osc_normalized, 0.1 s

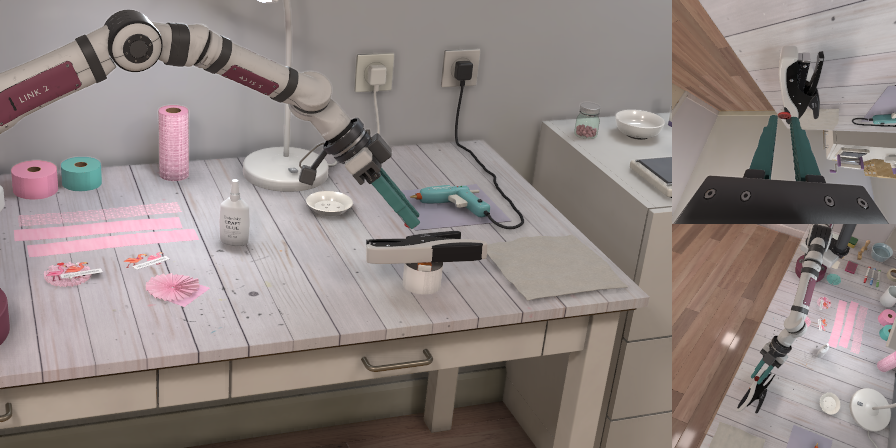R 654 207 129, 67 -6 -74, 1 100 -7, 19. Camera 544 -1331 889, 0 89 -45, 100 3 5

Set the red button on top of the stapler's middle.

[0.030, 0.008, -0.026, -0.004, -0.003, 0.017, 1.00]
